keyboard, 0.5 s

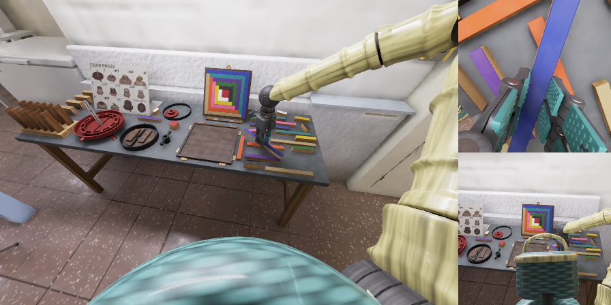R 163 552 599, 1 100 -1, 79 0 61, 21. Base. Camera 1346, 0 73 68, 100 0 0

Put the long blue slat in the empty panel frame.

> a77 w25 e21 x8
